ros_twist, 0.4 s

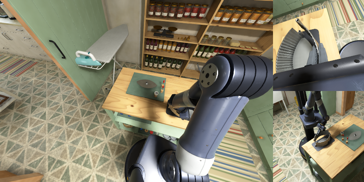R 394 -24 894, 21 -66 -72, -96 -29 -1, 5. Base. Camera 4 190 1524, 51 29 -81, 49 -87 0

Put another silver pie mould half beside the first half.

twist: {linear: {x: 0.006, y: -0.001, z: -0.009}, angular: {x: 0.00, y: 0.00, z: 0.00}}
gripper: {position: 0.000}
cmd_vel: {linear: {x: 0.000, y: 0.000}, angular: {z: 0.000}}
